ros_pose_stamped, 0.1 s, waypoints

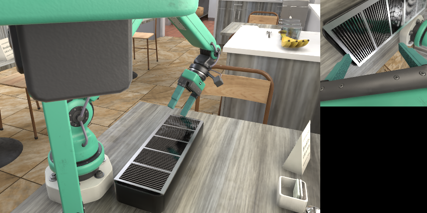R 340 107 856, -59 -19 -79, -63 -50 59, 110. Camera -28 -612 1251, 35 83 -43, 92 -38 1
pose: {position: {x: 0.3398, y: 0.1072, z: 0.8562}, orientation: {x: 0.835, y: -0.442, z: -0.230, w: 0.233}}
gripper: {position: 0.1100}

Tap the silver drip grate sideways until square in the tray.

pose: {position: {x: 0.3437, y: 0.1075, z: 0.9013}, orientation: {x: 0.865, y: -0.461, z: -0.140, w: 0.142}}
